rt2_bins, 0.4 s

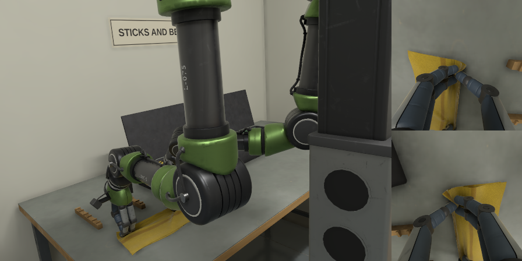R 468 -7 823, 0 0 -100, -100 0 0, 0, tips 0 -8 145, 12 4 147, -12 3 146. L 467 185 823, 0 0 -100, 100 0 0, 0, tips 0 6 145, 12 -5 146, -12 -5 146. Base. Camera -285 559 1295, 72 -65 -24, -68 -72 -8

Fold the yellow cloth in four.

0 128 128 128 128 128 128 255 128 120 132 128 135 131 128 135 131 129 128 127 128 128 130 255 128 136 133 128 122 132 128 121 132 128 128 128
